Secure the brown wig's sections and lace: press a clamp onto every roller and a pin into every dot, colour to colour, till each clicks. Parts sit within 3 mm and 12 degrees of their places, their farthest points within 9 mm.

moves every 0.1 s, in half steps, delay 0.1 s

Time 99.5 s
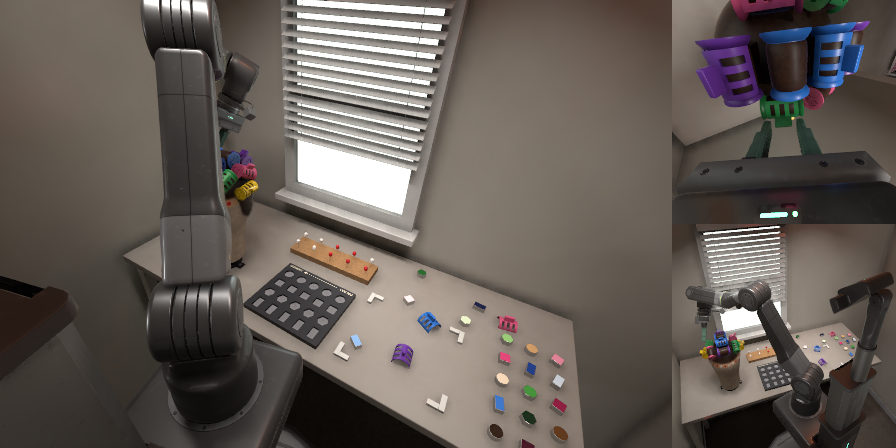C534 R414589465456586472456453424035e442511392

hold
R503490503500500500489
R504474511
R513454522504498501500
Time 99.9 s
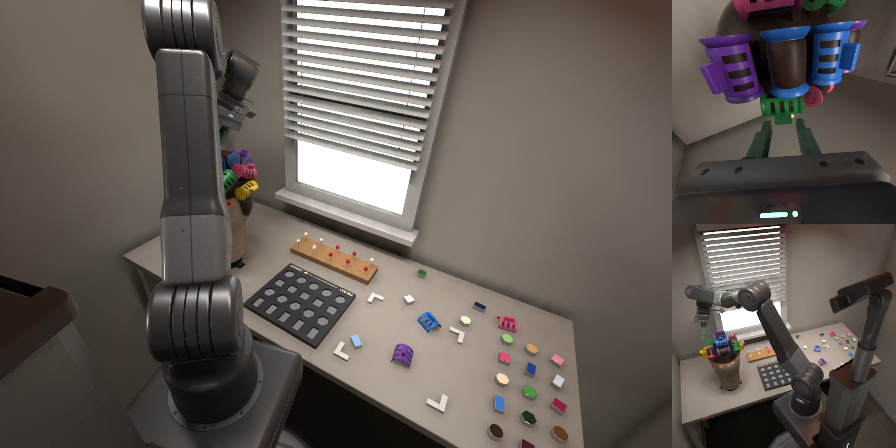C534 R414587466456585472456452424035e442511392

R527436527513492503500
R548428524522486502500
R566434511528482500500
R585448495531480500500
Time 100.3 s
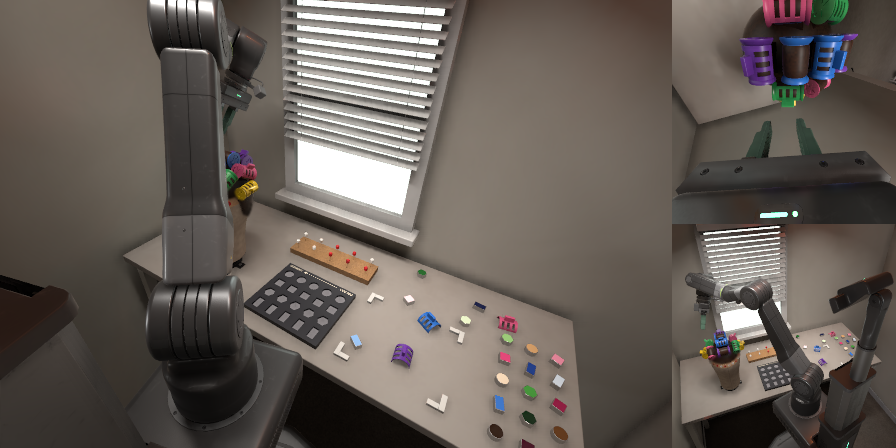C534 R421574472457588479462461416035e445511392

R596464481530476499500
R604478469527476496500
R604488459525476495500
R603498451522476492500
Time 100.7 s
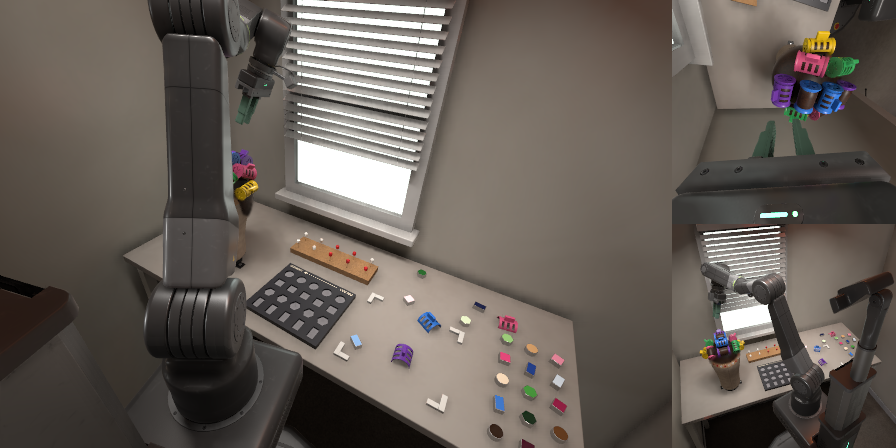C534 R442567467461592491477481404024e452504382

R600506445519478490500
R597514443516478490500
R595520439515478492500
R592526436513478490500
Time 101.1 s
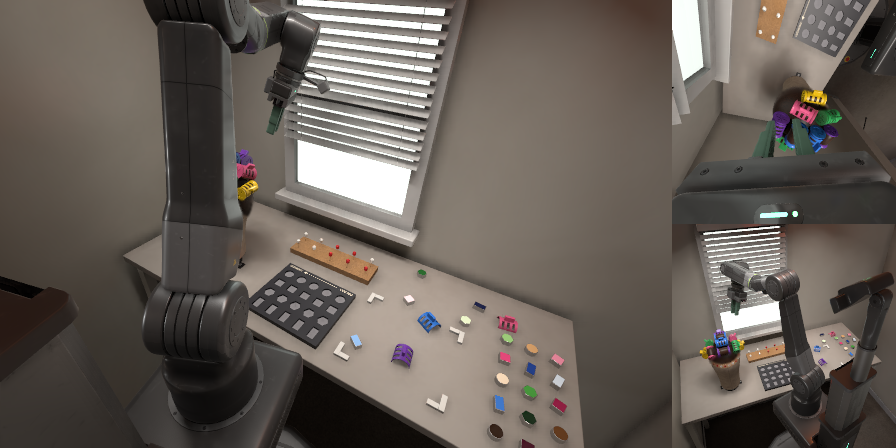C534 R464569455467595498493496400024e457498369

R589528434512478489500
R586530434510478491500
R585534433509478492500
R583538431508478491500
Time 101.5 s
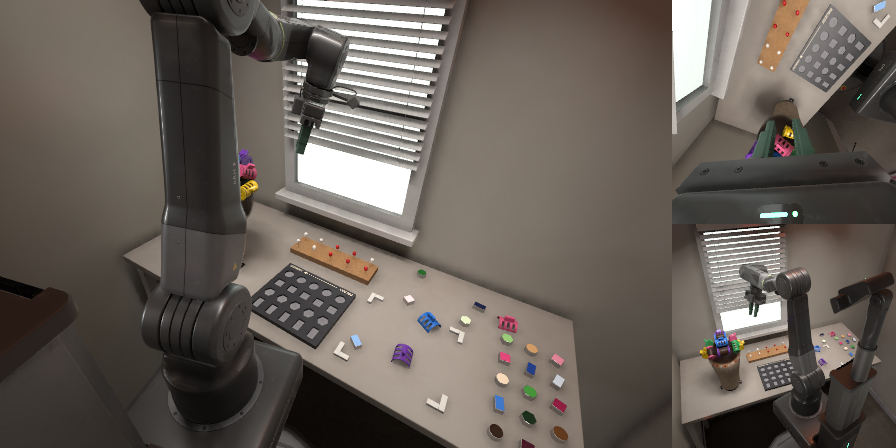C534 R483576441473596502510505401024e461495359

R580540429506478489500
R577542429506478489500
R577546429506478489500
R574548429505478491500
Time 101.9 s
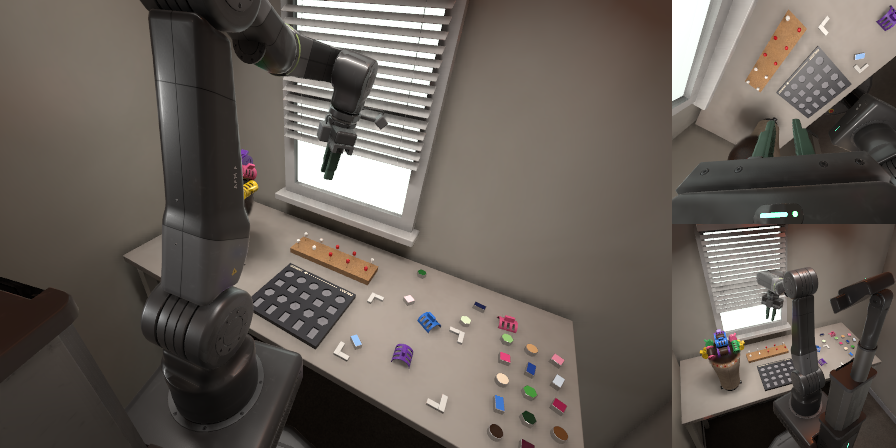C534 R500585426479598504526509404024e463494353

R570550428505478491500
R569552427503478490500
R567554426503476490500
R565558429502476491500
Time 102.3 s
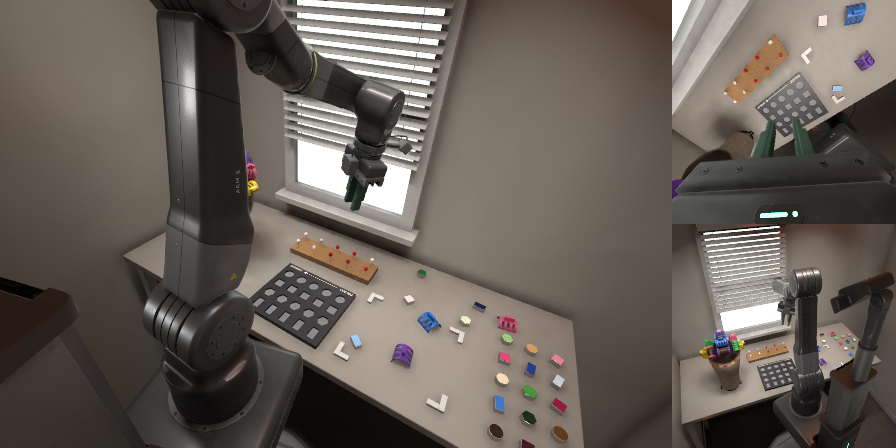C534 R516596410485599504543510410024e467494350

R563560428502476491500
R560562428502476491500
R557564428501474493500
R556568430499474492500
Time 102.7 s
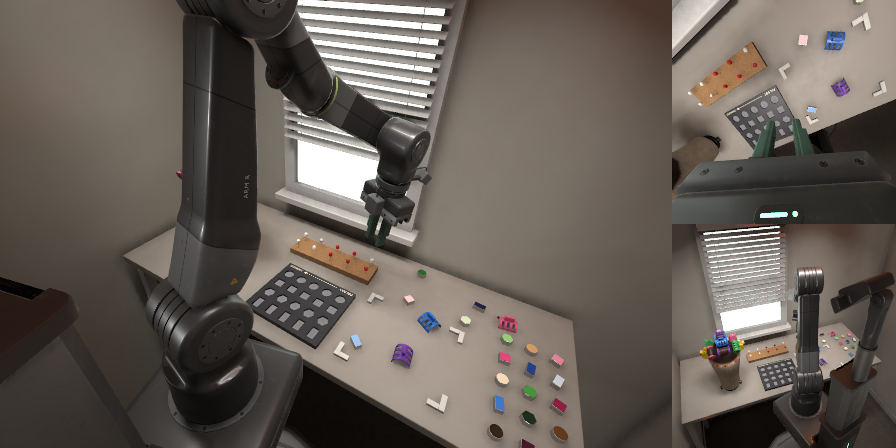C534 R529610395490599504559509420024e473495351

R553572430499472492500
R549574429499472492500
R546576429499470492500
R541578432499468492500
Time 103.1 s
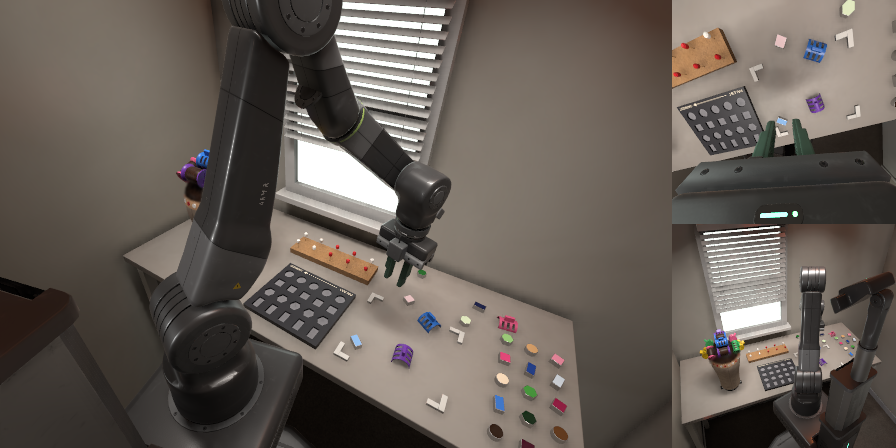C534 R541626379494600502575506434024e484498354

R537584437499468492500
R528582445498470493500
R519576456497476495500
R510562469498484496500
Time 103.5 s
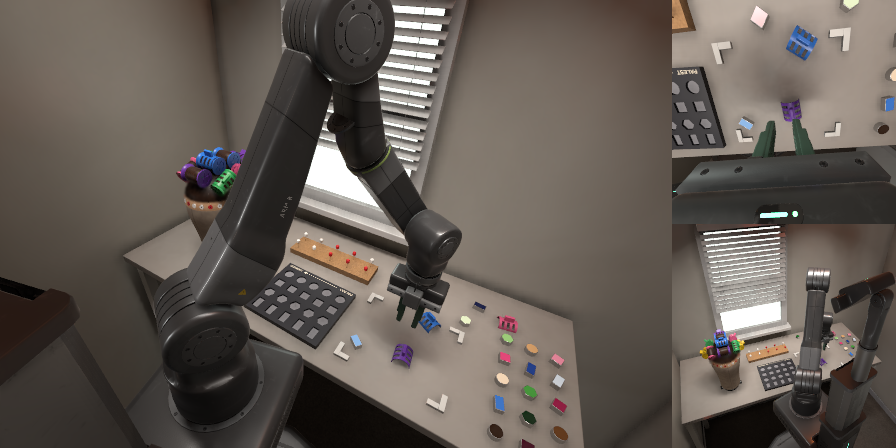C534 R548643366498600501588502453024e499505357

R504544483500488497500
R501524490
R498508496498498499500
hold
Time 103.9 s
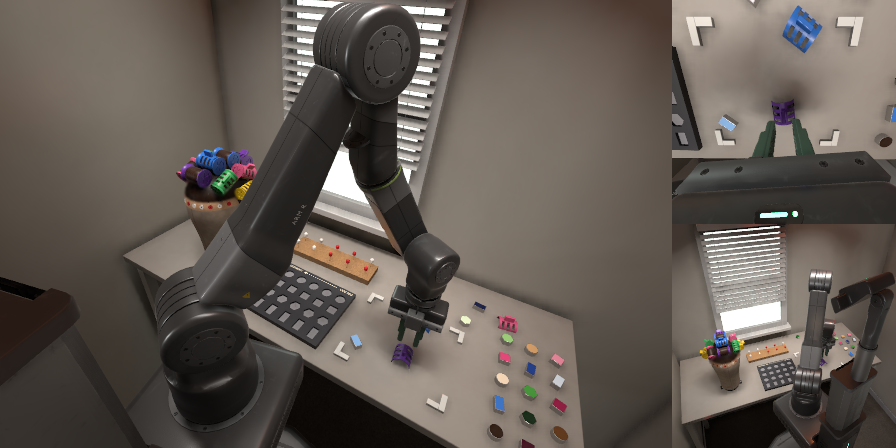C534 R549652362500600500591500459024e508510359

hold
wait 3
R496500502
hold
hold
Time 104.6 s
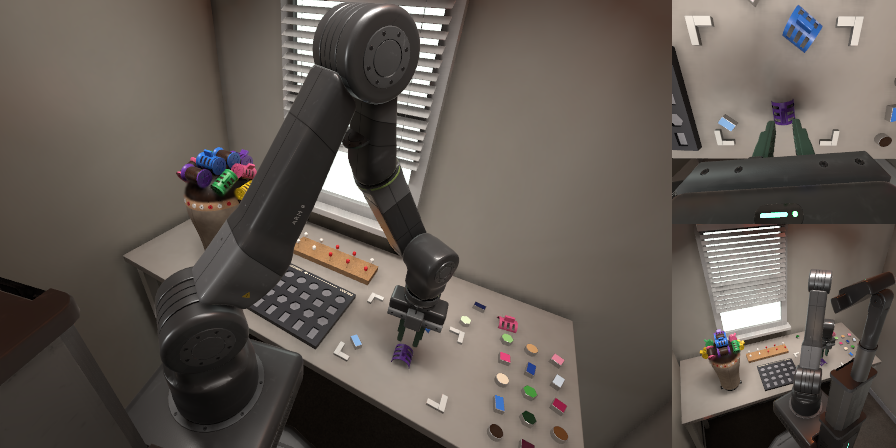C534 R549652363500600500591500459024e508510359

hold
R497512500
R497526500501498498500
R497534500
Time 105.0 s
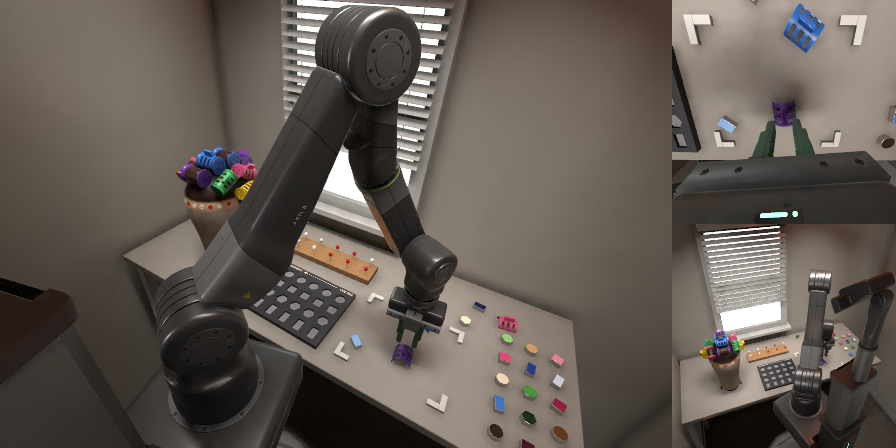C534 R549654363500600500591500460024e509511360

R497534497
R498530499
R497524500
R497512500
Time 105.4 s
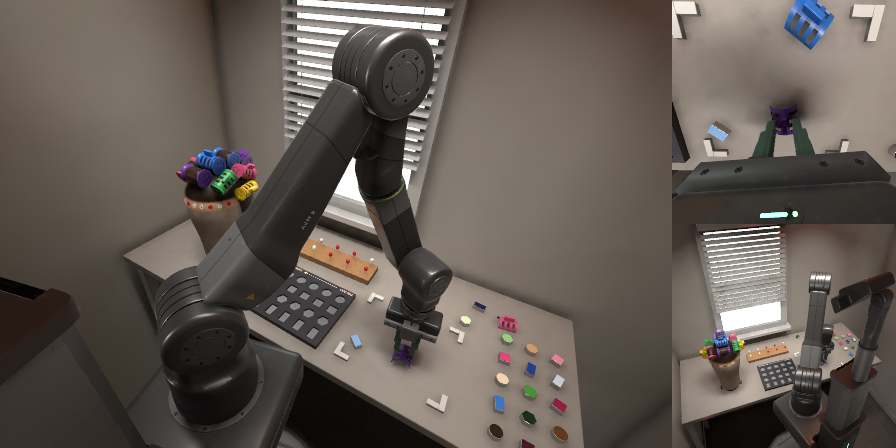C534 R549661363500600500592500460024e514515363

hold
hold
R500498500500500500476
hold
hold
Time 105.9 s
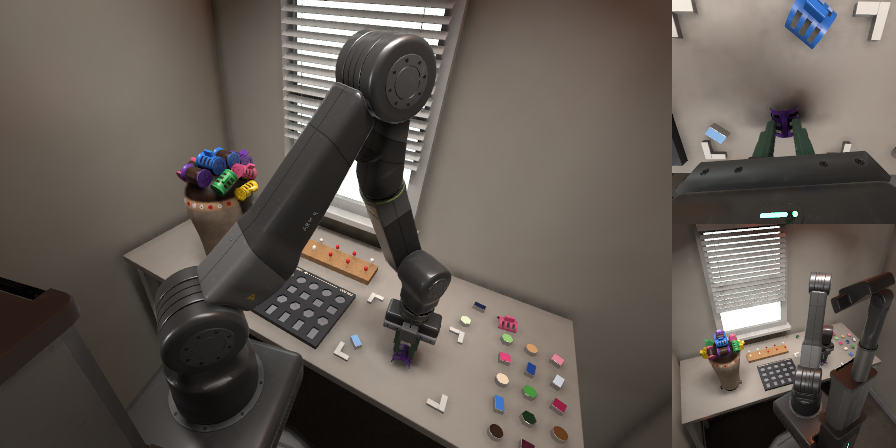C534 R549662363500600500592500460024e515517363

hold
hold
hold
R497488500
R497470500500498500500
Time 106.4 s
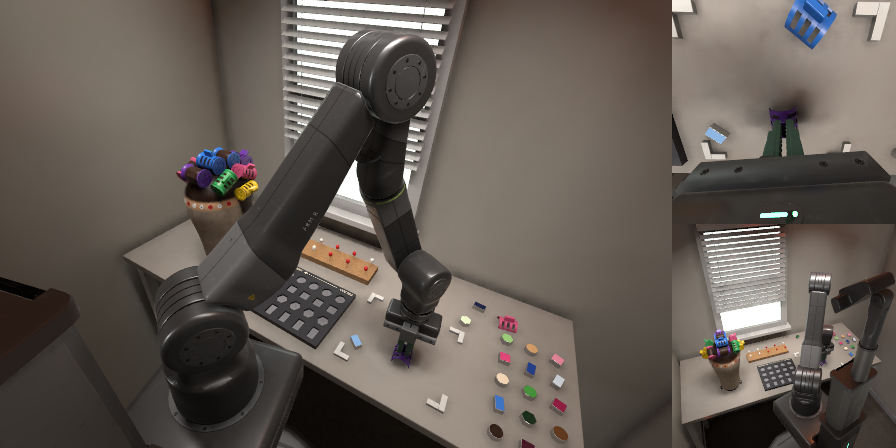C534 R549662363500600500592500460006e515517363

R494446508500492500500
R488424521498486499500
R479410532497480497500
R469406537495474496500
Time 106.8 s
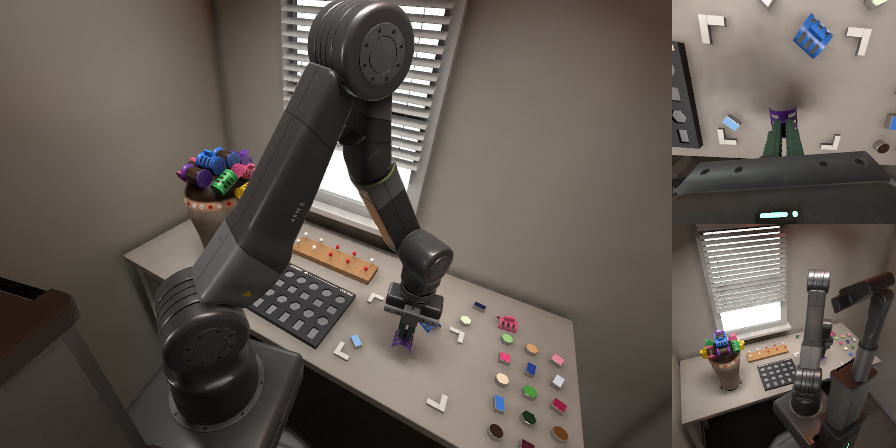C534 R547649366501600499594499467006e506509361

R460410539495472496500
R454412540495472496500
R448416540497474495500
R444418542497476495500
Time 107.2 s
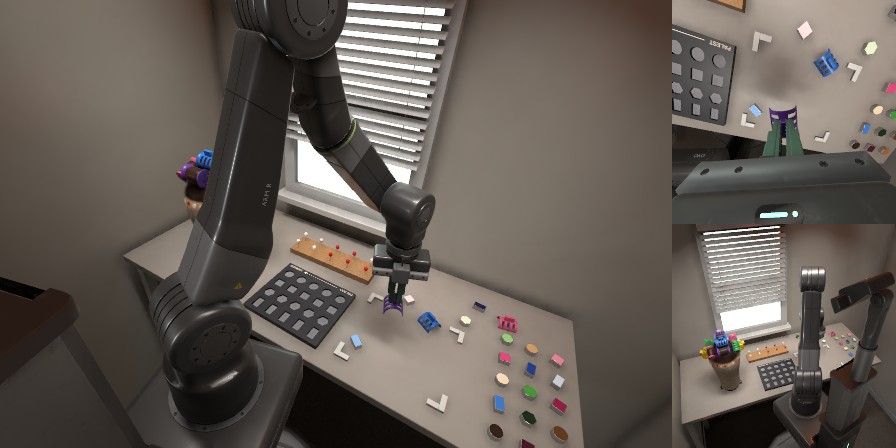C534 R539629374505600496599494487006e486499355

R440422541497476495500
R437424541498478496500
R433428540498478496500
R431430539499478494500
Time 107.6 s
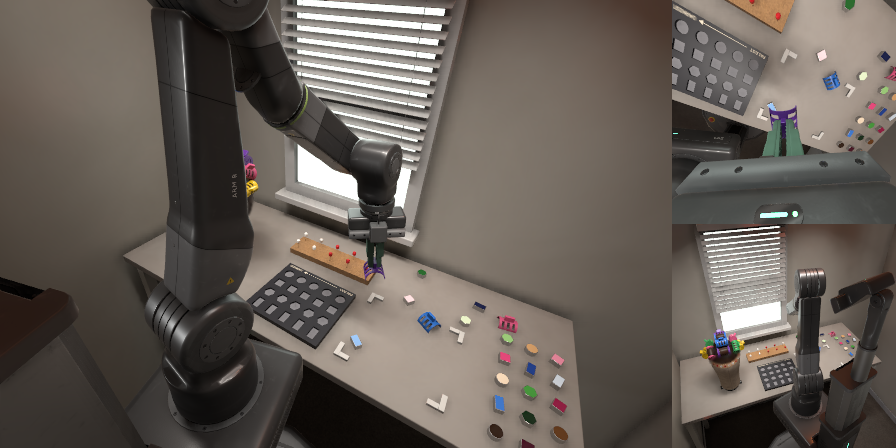C534 R526612384510599495599490505006e467493346

R430432538498478493500
R427434538499480494500
R423436540499480494500
R421440538501480493500
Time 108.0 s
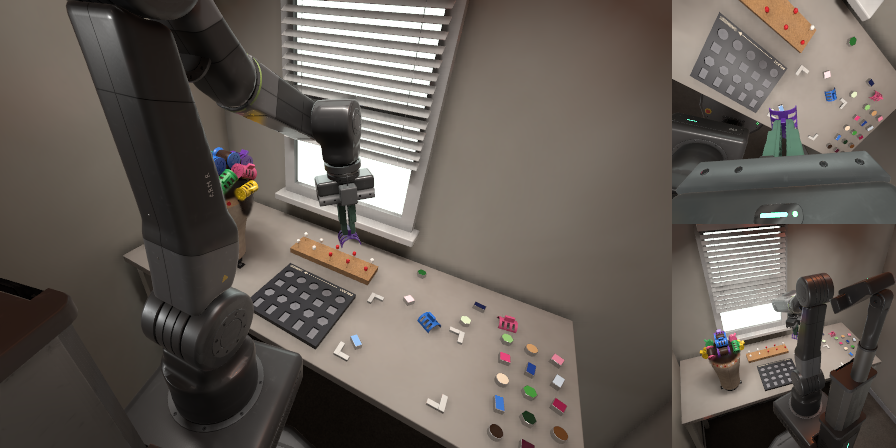C534 R510598392516599496597485521006e455491333

R420442537501480493500
R418444539501480493500
R416448539502480494500
R414450538502478494500
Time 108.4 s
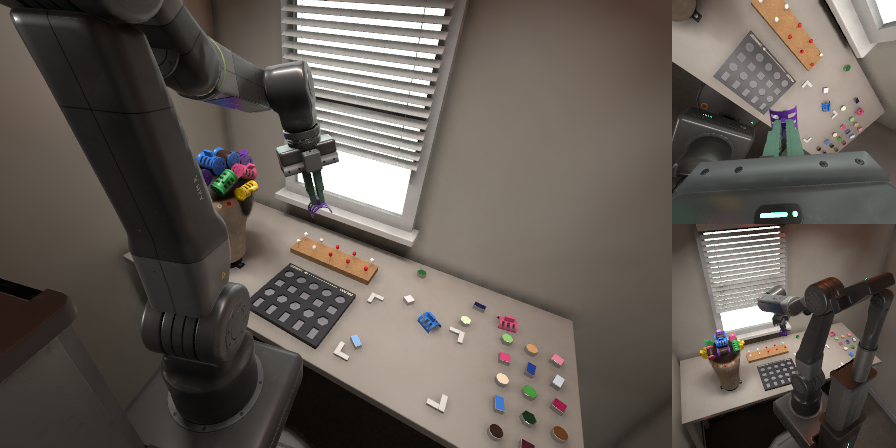C534 R493585400523597499591478535006e452492321

R411454535504478493500
R409456534504480493500
R407460534504480493500
R404464534506478492500
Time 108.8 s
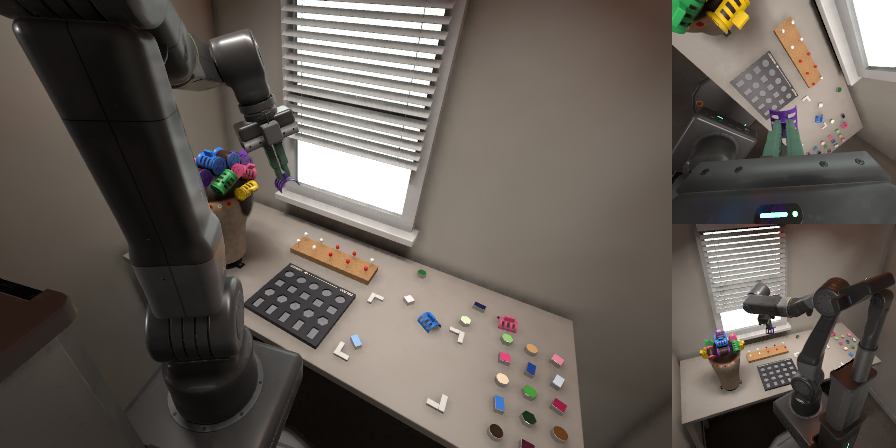C534 R473575407529596506583472548006e456492316

R402468533506478492500
R401472532506478492500
R399480531508476494500
R396484531511476493500
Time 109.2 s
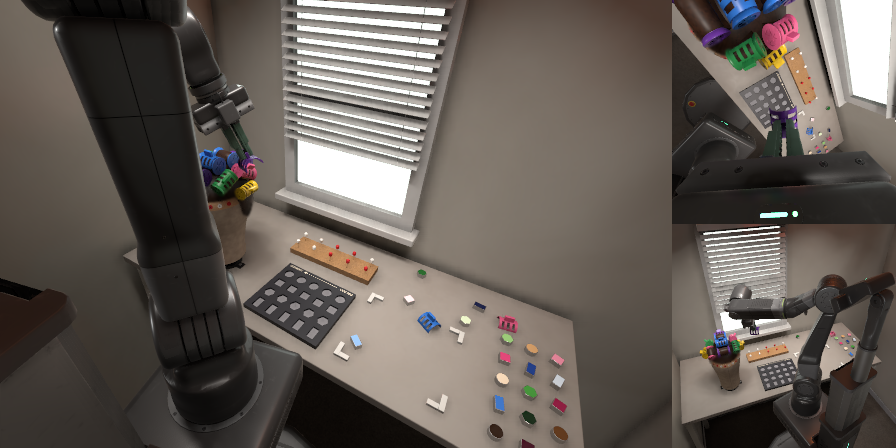C534 R452568414534593516572464559006e459492319

R396492528512474492500
R393504525515472492500
R397518524518470494500
R407530521519470495500
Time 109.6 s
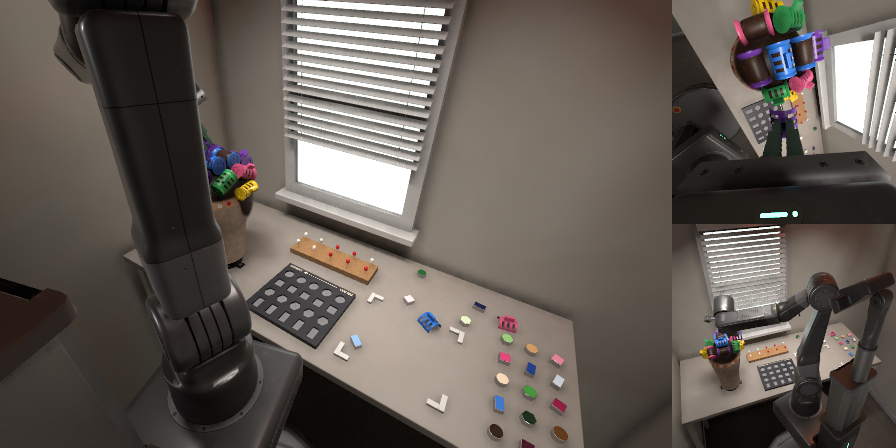C534 R430567420536588532556453568006e458491326

R425540518518472497500
R444552514514476499500
R467552512510482501500
R485540508507490501500
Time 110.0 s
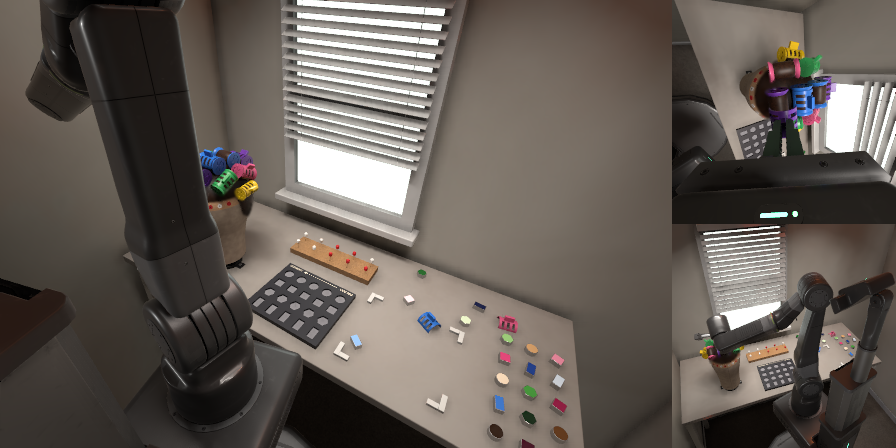C534 R415576423530582548541443571006e453491331

R498524506504494501500
hold
R502502501
hold
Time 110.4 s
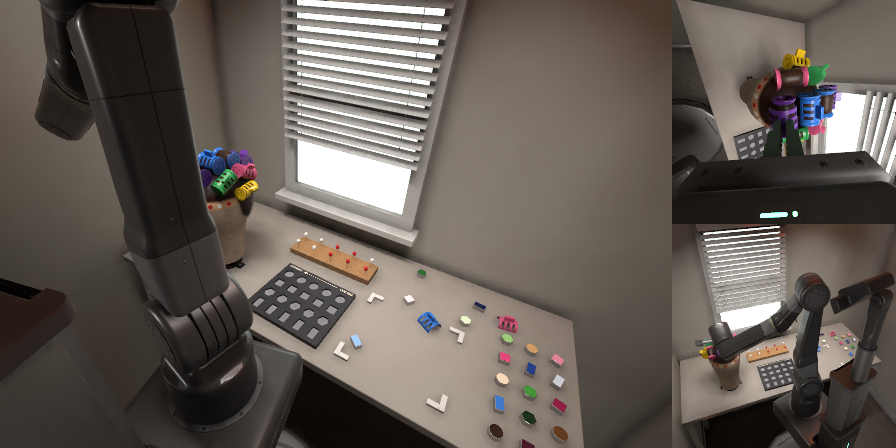C534 R414580424528581552539441571006e451491333

hold
hold
R503500500
R504500501
R504500501
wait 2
R506510508500502500500
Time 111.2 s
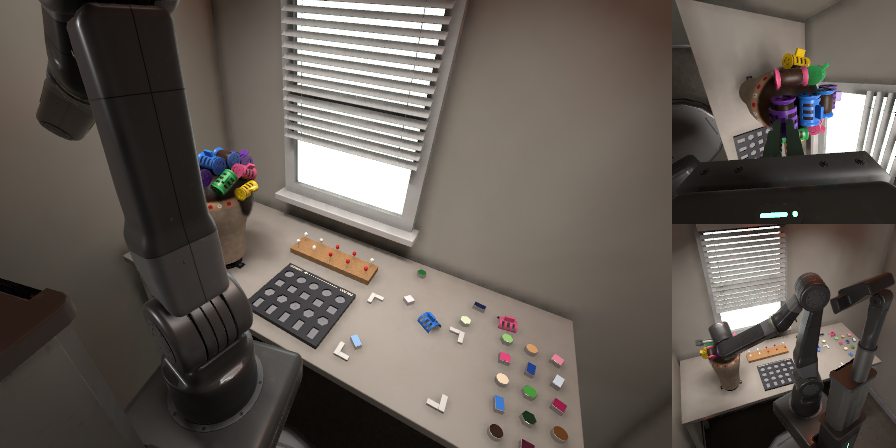C534 R415580424528581551539441571006e451491333

R510520516498502499500
R512524517
R510522513
R510522513
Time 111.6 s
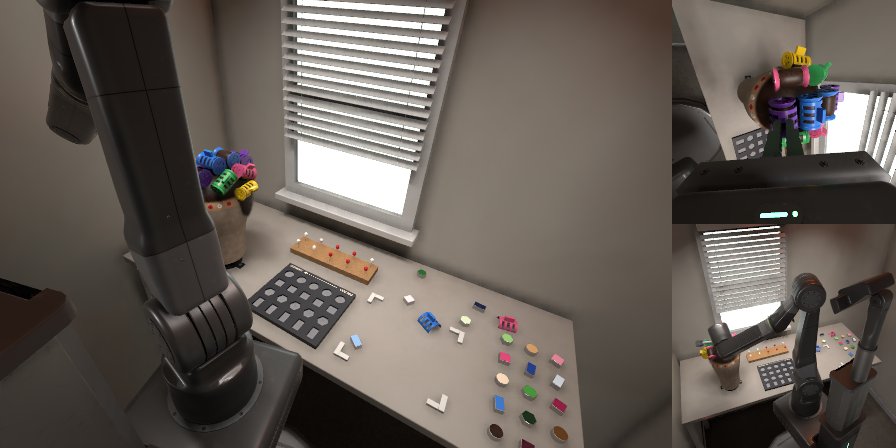C534 R416584427529581551539442571006e449491335

R509520510
R511520512
R514524514
R514526514
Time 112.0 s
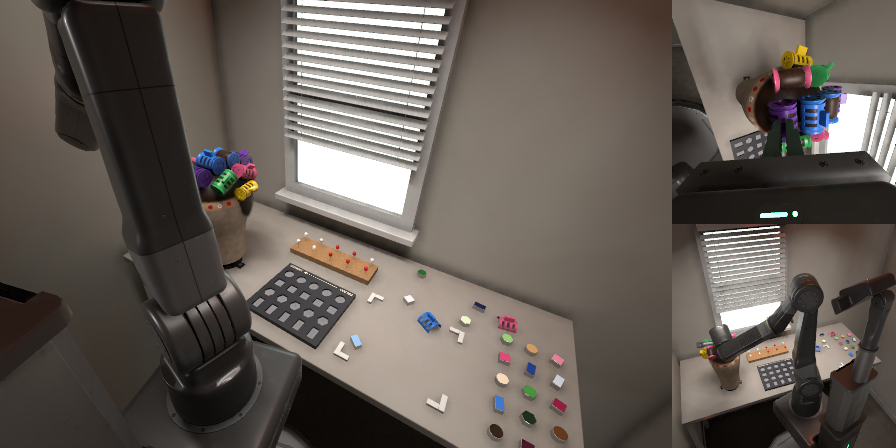C534 R417586428528581552539441571006e447491337

R514528517
hold
hold
R509518510
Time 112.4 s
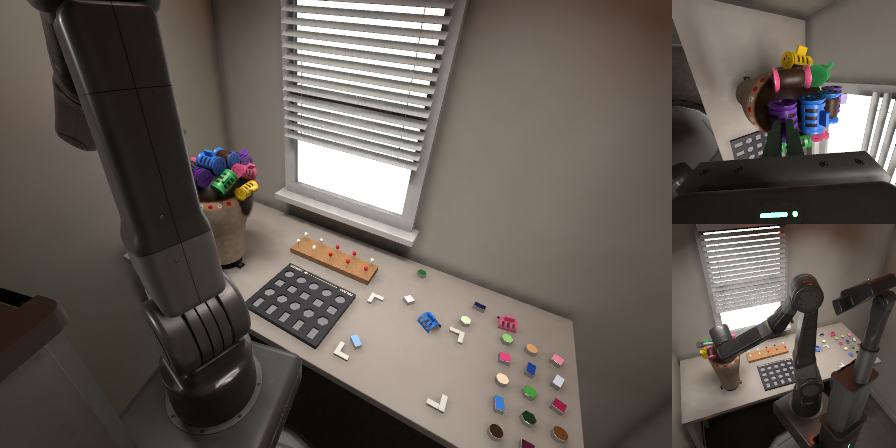C534 R417586428528581552539441571006e447492337

R503502505500500500500
R503502505
hold
hold
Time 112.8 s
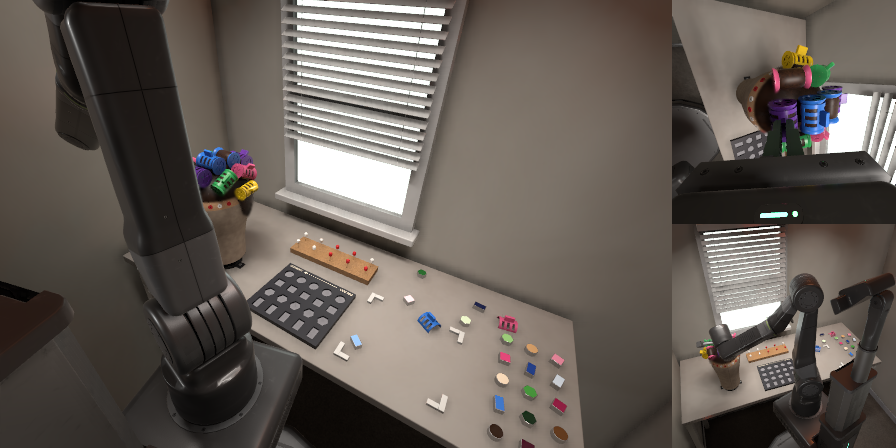C534 R417586428528581551539442571006e448492337

hold
R503498505
R502496504
hold
hold
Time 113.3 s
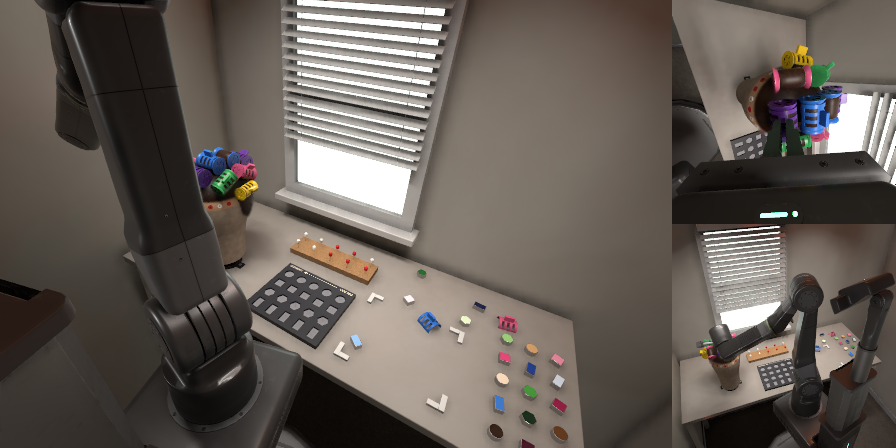C534 R417586428528581551539442571006e448492336

R502496504500500500511
hold
hold
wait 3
R498490493500500500507
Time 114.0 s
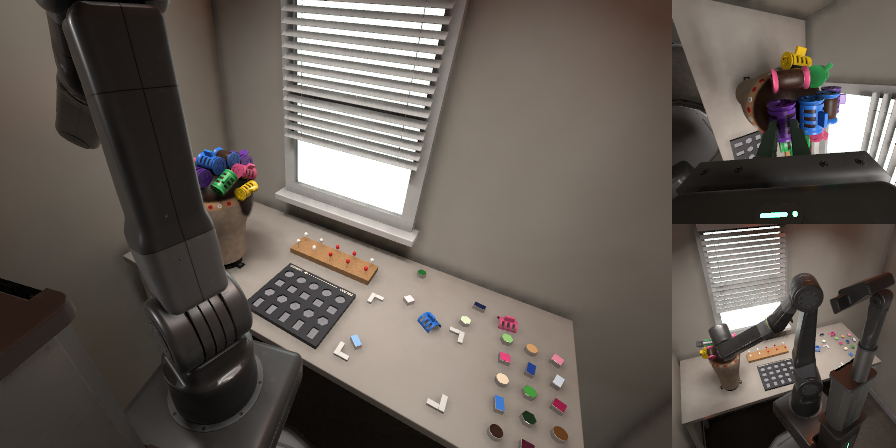C534 R417585429528581551539442571017e448492336

R494476482
R503462471493504499500
R520456460484510497500
R547464453474514497500
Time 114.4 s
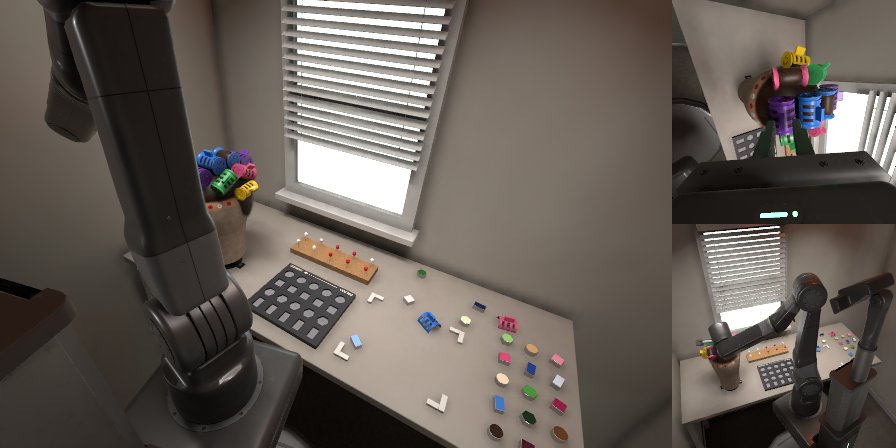C534 R416581425529582549540443572024e451491334

R575482453469516500500
R596498457469516503500
R606510461472514505500
R608520465476514506500
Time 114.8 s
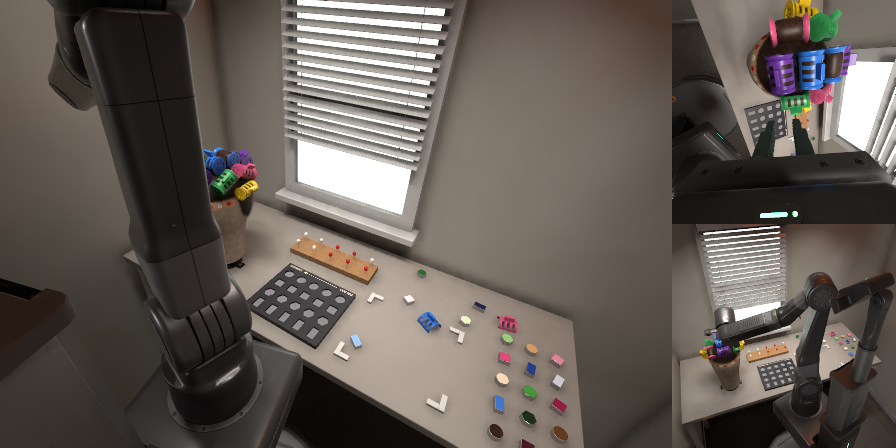C534 R430576415533590528548458577024e457491327

R607526469481512507500
R605530471485512508500
R605532473487510510500
R607534475487510510500
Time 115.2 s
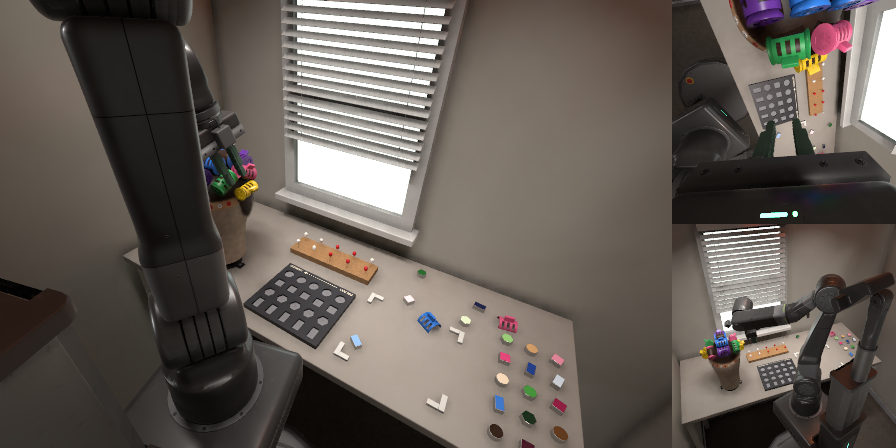C534 R453581408529595512557473578024e460492319

R606536476490510509500
R604538478492508509500
R603538479494508511500
R605540481494510511500
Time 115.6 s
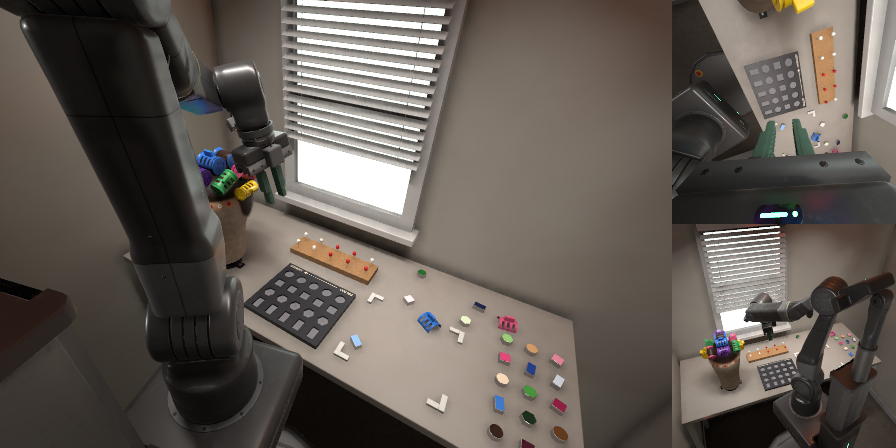C534 R475589403521598502564485576024e455492319

R603544482497510510500
R602546484497508510500
R602546481498508509500
R602546484499508510500
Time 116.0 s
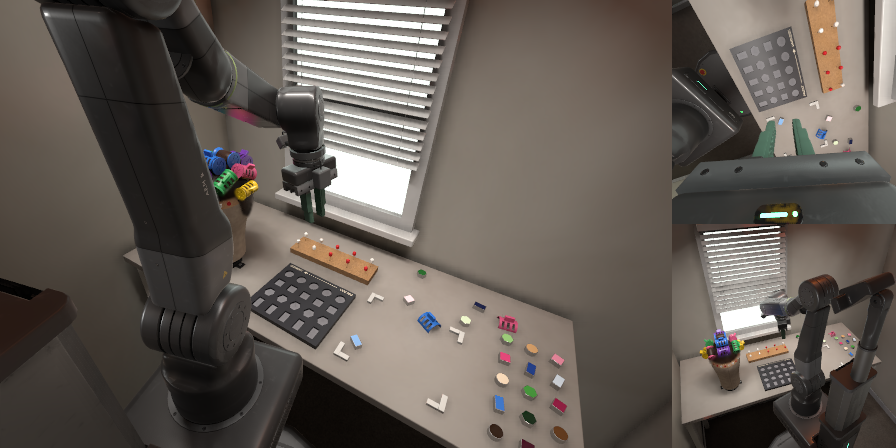C534 R496598399511599498569493572024e454491330

R602548484501508511500
R601550485502510510500
R599552484502510510500
R598554485504508508500
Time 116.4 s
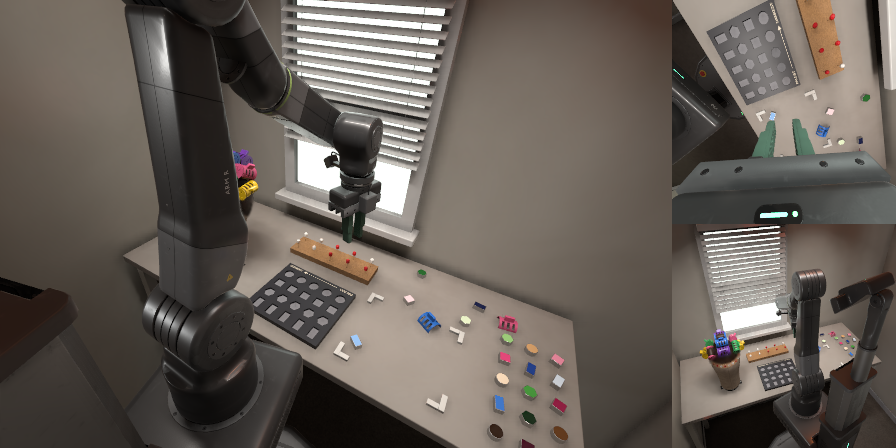C534 R518608395502600498574499567024e464493345

R598554485505510509500
R595556486505510509500
R594558487506510508500
R590560489509512508500
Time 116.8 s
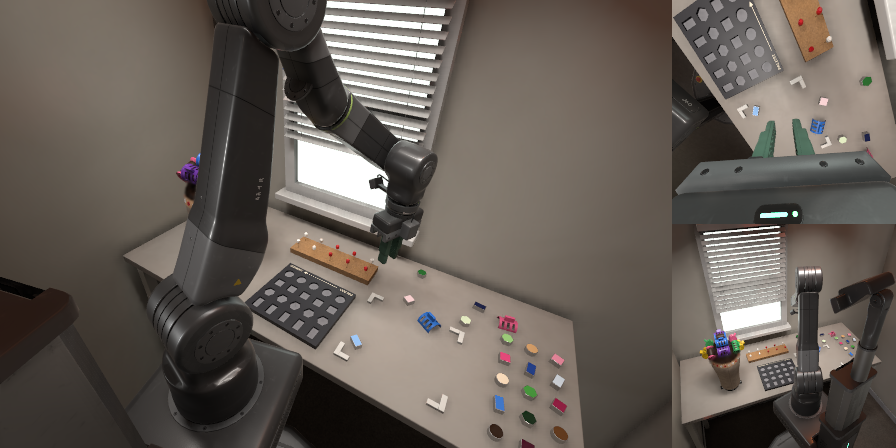C534 R539620392494600502579504562024e483499357

R587562489512512507500
R586566491513514506500
R582572493515516504500
R568572494515514504500
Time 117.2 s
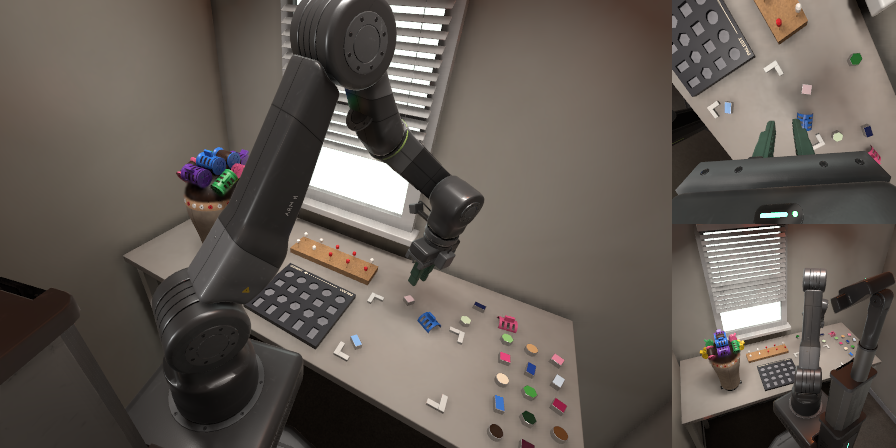C534 R558633390488599511584504555024e504509363

R551568495514512502500
R533556498511510499500
R516540500507506498500
R503522500503504500500
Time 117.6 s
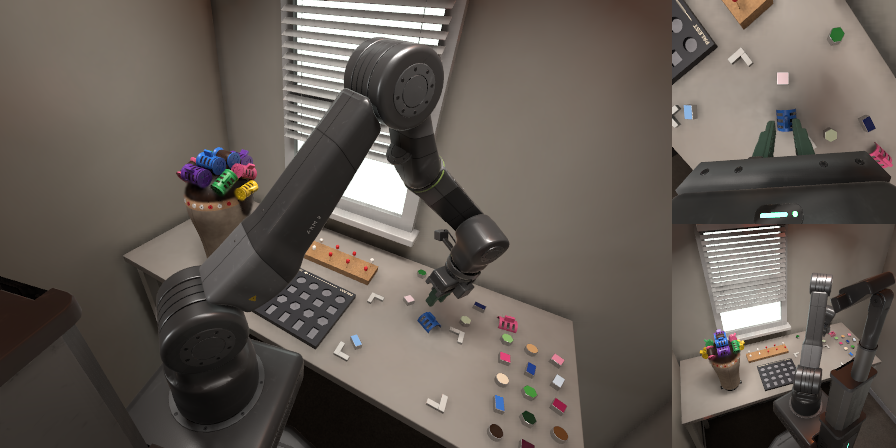C534 R570648389487597522588501547024e519520364

R500508497
hold
hold
R497498500
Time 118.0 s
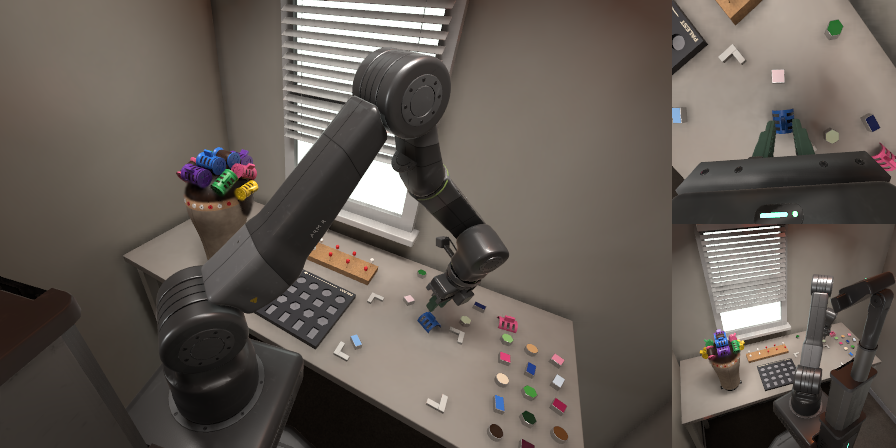C534 R571652389488597523589500545024e521522364

hold
hold
R496498499
R493498499
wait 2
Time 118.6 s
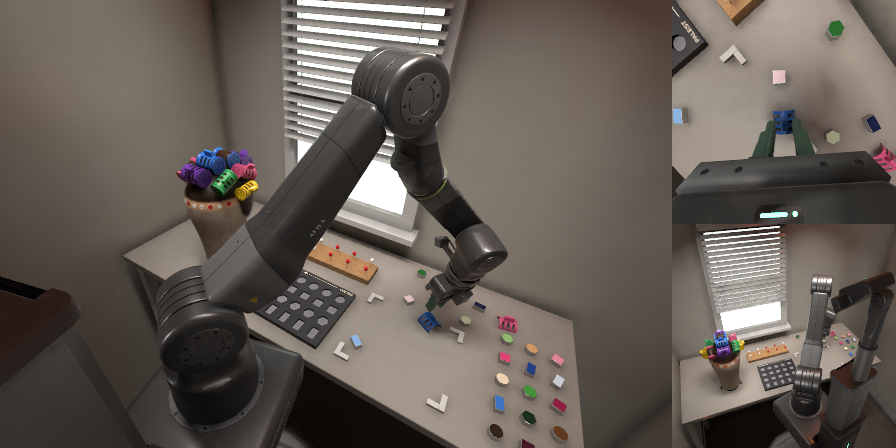C534 R570652389488597523589500545024e521521364

hold
R497510497
R497522495501500498500
R497532495
R498534496
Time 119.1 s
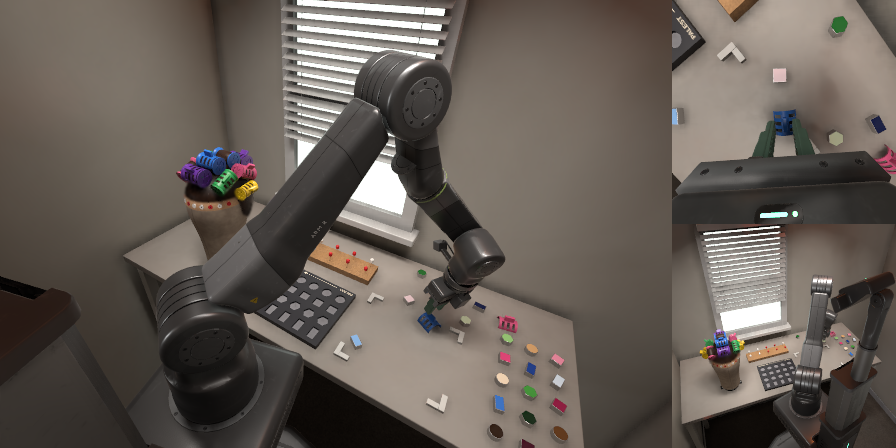C534 R570655388488597523589500545024e522522364

R500530497
R498522499
R498512499
hold
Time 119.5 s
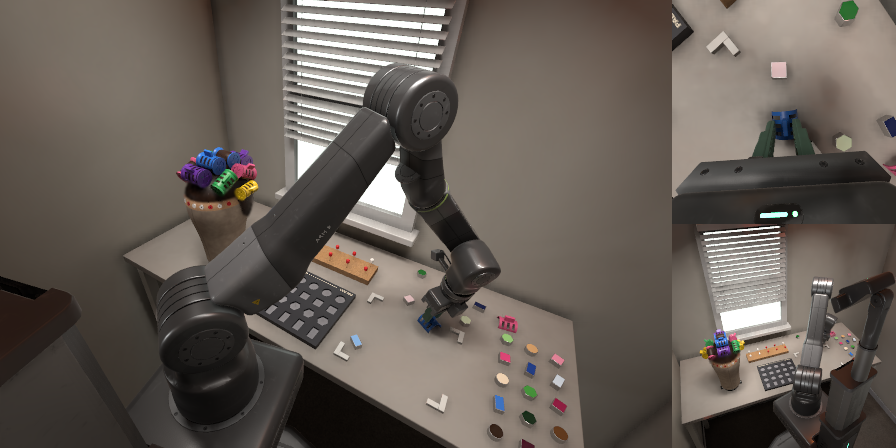C534 R570661388488597523589500545024e526526366

R498498499
R497498500500500500476
R497498500
hold
hold
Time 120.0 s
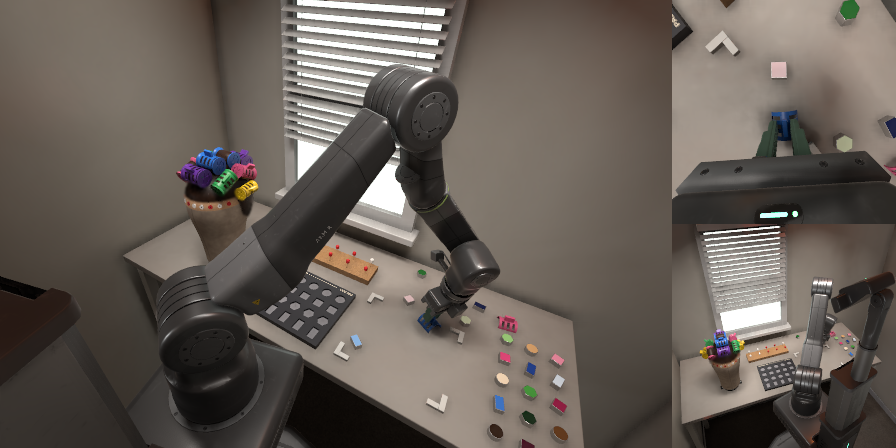C534 R570661388488597523589500545008e526527366

hold
hold
R498494499
R497478500
R494458501500498500500
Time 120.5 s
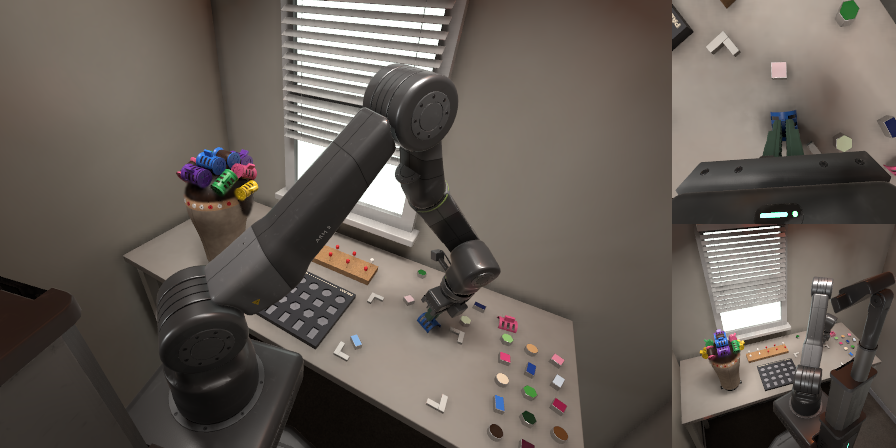C534 R570660388488597523589500545006e526527366

R481434507500496503500
R465416517501494506500
R450412526501492508500
R439416533501490508500
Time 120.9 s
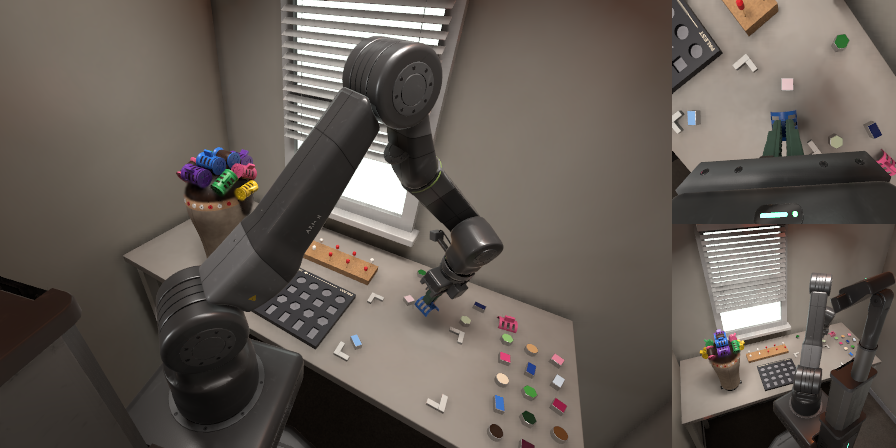C534 R565646391485596523588502548006e518519364

R432420537501490508500
R428424539501490508500
R425428539499492507500
R424432541499492507500
